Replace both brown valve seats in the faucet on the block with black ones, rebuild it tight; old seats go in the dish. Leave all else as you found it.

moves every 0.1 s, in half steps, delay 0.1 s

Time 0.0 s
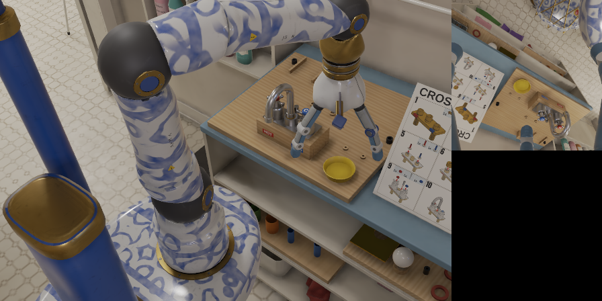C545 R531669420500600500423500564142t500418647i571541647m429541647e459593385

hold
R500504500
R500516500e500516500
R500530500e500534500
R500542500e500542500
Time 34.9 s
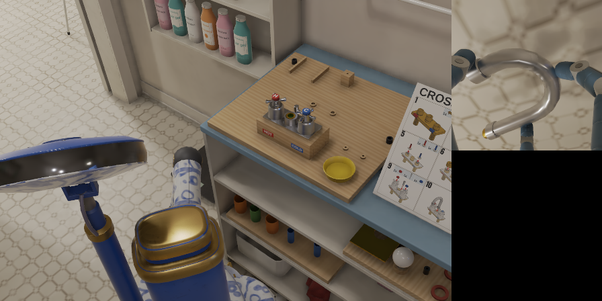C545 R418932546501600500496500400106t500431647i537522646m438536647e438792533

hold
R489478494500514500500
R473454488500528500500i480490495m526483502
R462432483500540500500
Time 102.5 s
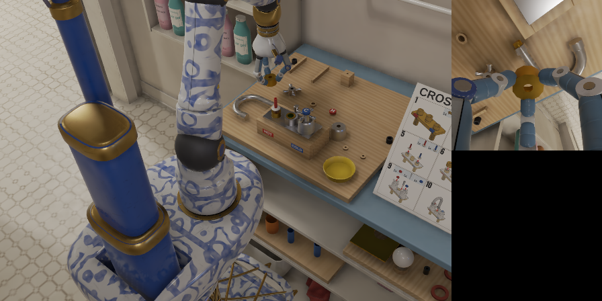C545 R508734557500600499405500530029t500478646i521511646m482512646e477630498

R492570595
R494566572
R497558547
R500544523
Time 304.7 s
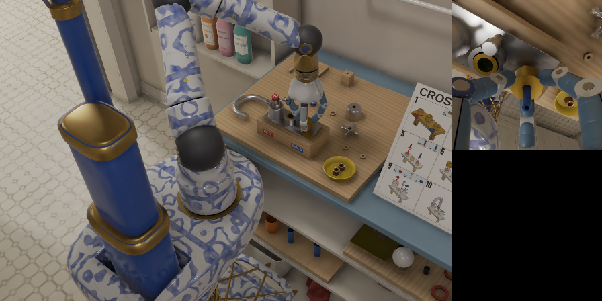C545 R528737508499600501556501417029t500477646i520511646m481512646e453643517

R501500501499610501500e487554548
R501500501499610501500
R500500500500608500500
R500500500500608500500e495552534
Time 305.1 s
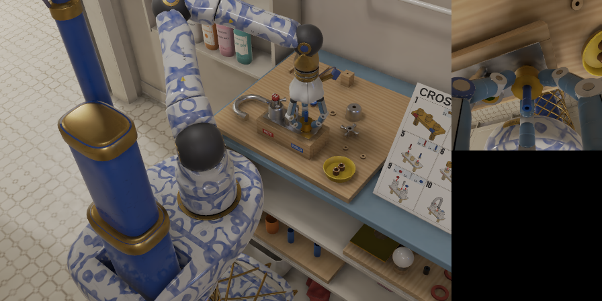C545 R528737508499600500475500403029t500477646i520512646m481511646e451655526

R500500500500610500500
R500500500500602500500
R500500500500564500500
hold
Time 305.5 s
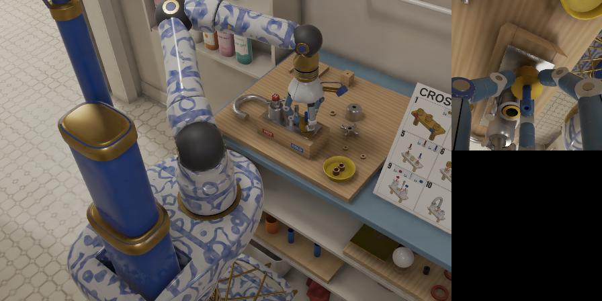C545 R528737508499600500419500441029t500477646i520512646m481512646e450664531

hold
R500498500500500500500
hold
Rt500513494i481491490m517489491
Rt500505498i493497497m506496497
Rt500499500i501500500m499500500
Rt500499500i501501500m499501500
Rt500498500i501501500m499501500
Rt500498500i501501500m499501500
Rt500497500i502501500m498501500
Rt500499500
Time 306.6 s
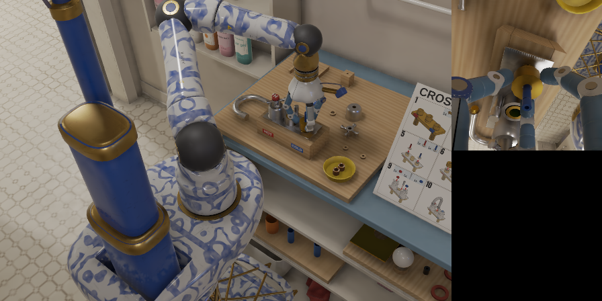C545 R528736508499600500418500442037t500473646i524513647m478514646e450664531

Rt500499500i502501500m497501500
Rt500499500
R500500500500492500500
R500494500500454500500e500482492
R500488500500412500500
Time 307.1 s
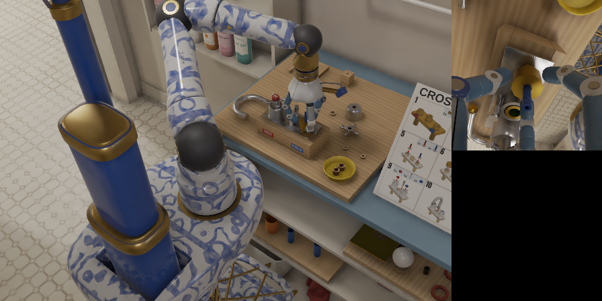C545 R528736508499600500428500430041t500472646i525514647m476514646e450662530

R500490500500394500500t500499500
R500496497500392500500e502452466
R500500497500390500500
R500500500500390500500
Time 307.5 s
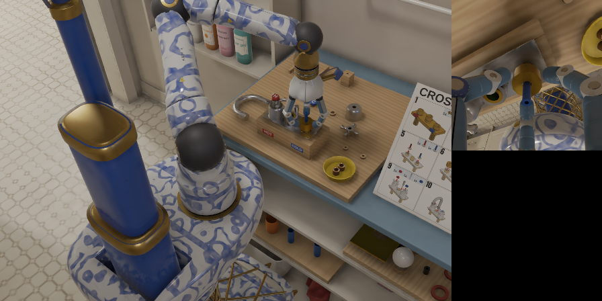C545 R528735508499600500503500400042t500471646i525514647m475514646e451650523

R500498500500392500500
R500498500500392500500e510454457
R500500500500390500500
R500500500500390500500
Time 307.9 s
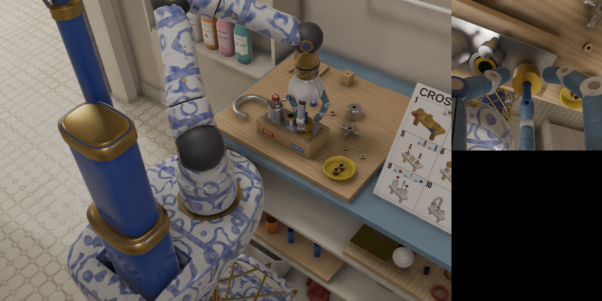C545 R528735508499600500577501436042t500471646i525514647m475514646e454639512

R500498500500392500500e519456449
R500498500501392499500
R500500500501392499500
R501500499500390500500e526468447
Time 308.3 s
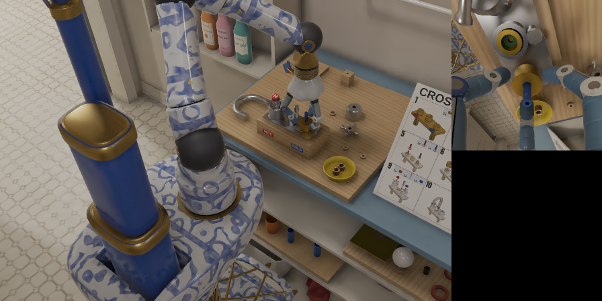C545 R528735508499600500599500514042t500471646i525514647m475514646e459630500

R500500500500392500500
R499498501500392500500
R500498500500392500500e525480457
R500500500500392500500
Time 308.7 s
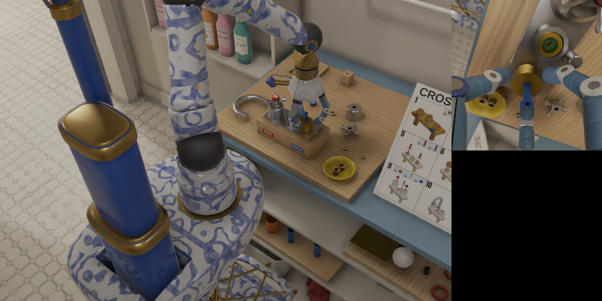C545 R528735508499600500556500583042t500471646i525514647m475514646e465624489

R500500500500390500500
R500498500500390500500
R500500500500392500500e512494479
R500502500500392500500
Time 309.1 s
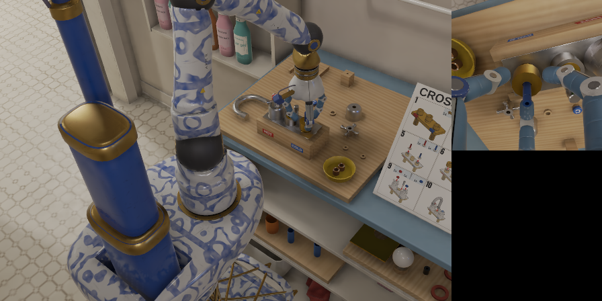C545 R528735508499600500475500597042t500471646i525514647m475514646e470622482

R500506500500392500500
R500510500500398500500
R500508500500438500500
R500502500500478500500
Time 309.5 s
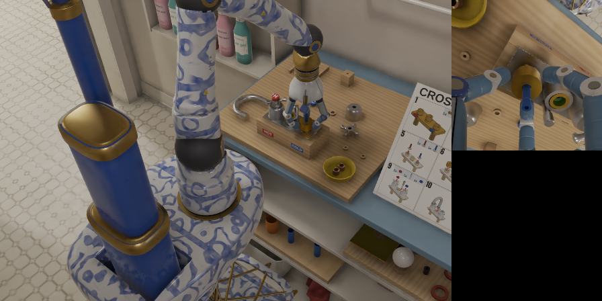C545 R528737508499600500419499559042t500471646i525514647m475514646e472622480

hold
hold
Rt500502500i497499499m502499500
Rt500504500i495497499m504497500
Ri495498500
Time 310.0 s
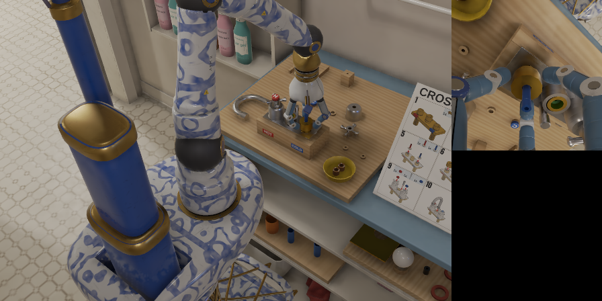C545 R528737508499600500418499557038t500473646i523513646m477513646e472622480

Rt500504500i496498500m504498500
Rt500504500i501500500m504498500
Rt500504500m501500500
Rt500509496i485492493m514492493
Rt500518491i474485486m525486485
R500500500500508500500i476486487m523486486
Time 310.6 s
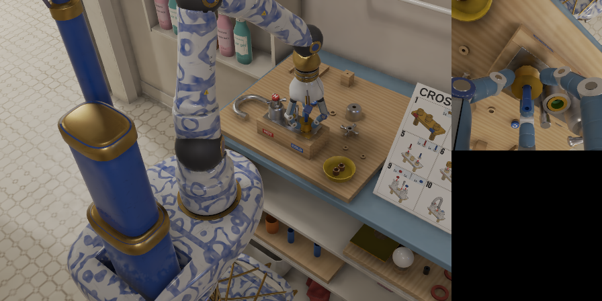C545 R528737508499600500418499558030t500477646i520512646m480512646e472622480

R500500500501544499500t500520490i475485485m526485484e492502509
R500498500501582499500i475484485
R500498500500598500500t500521489i473483482m527483482
R500498500500602500500t500524487i470482479m530481479
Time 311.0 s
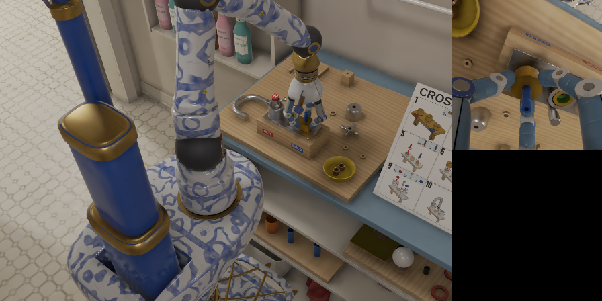C545 R528737508500600500449500586029t500477646i519511646m482512646e470622482

R500498500500602500500t500527485i467480475m532479475e482506524
R500498500500602500500t500527484i466480474m533479474
R499498501501604501500
R500498500501602501500i466480475e479512533
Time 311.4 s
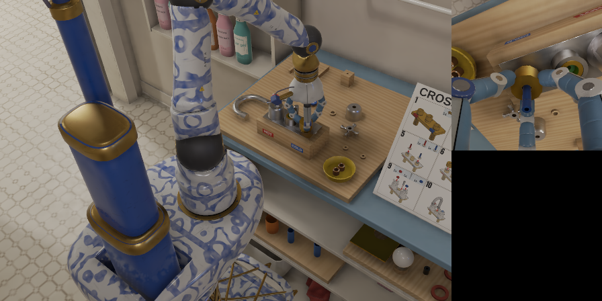C545 R528737508500600500526500597028t500478645i519511646m482511646e467624488

R500498500500600500500
R499498501500602500500e473520543
R499498501500602500500
R500498500500602500500
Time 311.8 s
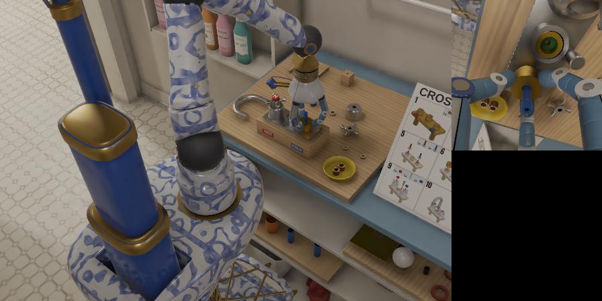C545 R528737508500600500586500550028t500478645i519512646m482511646e461629498

R500498500503602500500e474530550
R500498500501602499500
R500498500500602500500i467479475m532478475
R500498500501602501500
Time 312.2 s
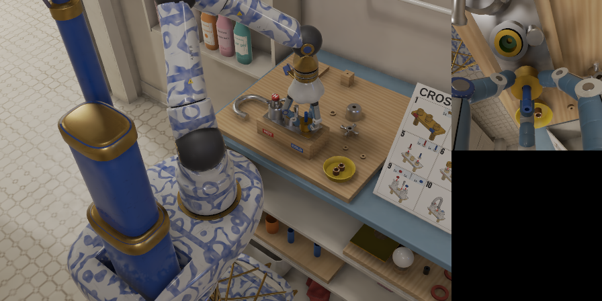C545 R528737508500600500597500474028t500478645i519512646m482511646e456636509

R500498500500602500500e480544547
R500498500500602500500
R500498500500602500500
R500498500500602500500e487548543
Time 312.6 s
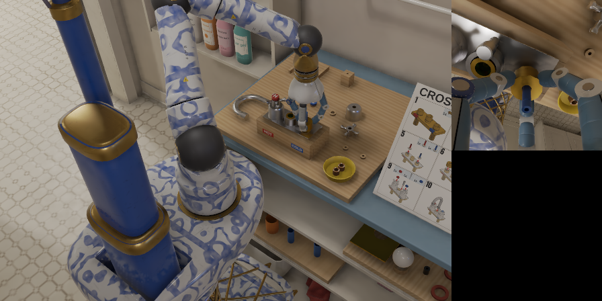C545 R528737508499600500550500413028t500478645i519511646m481511646e452646519

R500498500501602499500
R500496500501598499500
R500496500500584500500e495542528
R501498501500572500500
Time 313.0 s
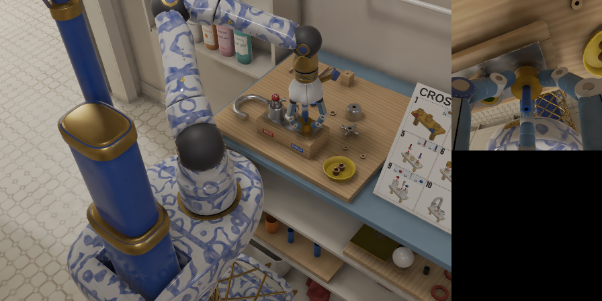C545 R527737508500600501478500403028t500478645i520510646m482511646e450656526

R501496501500566500500
R503496500500564500500i464481474m529475475
R503498500500564500500
R503498497500560500500i462484474m527473476e502528516
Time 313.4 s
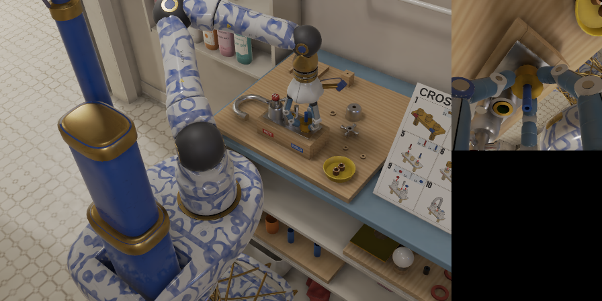C545 R527737509500600500433500425028t500478645i522508646m485513645e450662530

R503496497500538500500
Ri460487474m525471476
R503498497500504500500
Ri459488474m523470476
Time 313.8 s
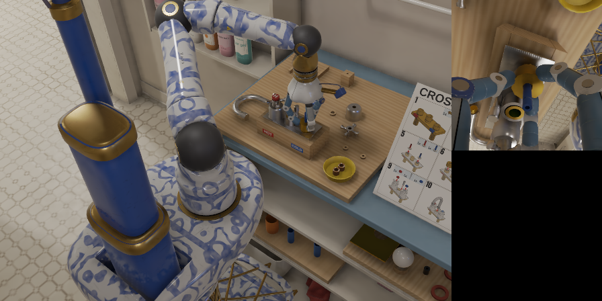C545 R527737509500600500419500442028t500477645i524506646m486514645e450665531

Rt500521489i468487481m522477481
Rt500508497i488497496m507492496
Rt500499500i500500501m499500500
Rt500499500i500501500m499500500
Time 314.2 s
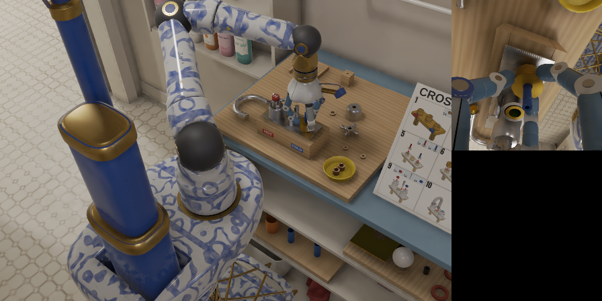C545 R527737509500600500418500442031t500476646i525507647m486516646e450665531

R501498499t500499500i501501500m499499500
Rt500498499i502501499m499499499
Rt500497499i503502499m498500499
Rt500498500i502501500
R500496500t500500501m499499499
